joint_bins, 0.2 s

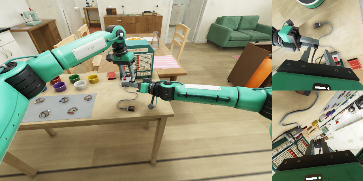R joints 82 43 -96 107 3 -13 108, 677 -31 128, 61 76 -21, -63 63 45, 25. L joints 95 12 -81 66 -80 92 -162, 690 -15 181, -4 -22 -97, 60 77 -21, 49. Torso joints 522. Camera 141 -8 524, 77 -7 -64, -9 -100 0

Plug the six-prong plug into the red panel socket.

128 128 128 128 128 128 128 2 127 127 127 128 127 127 129 88 128
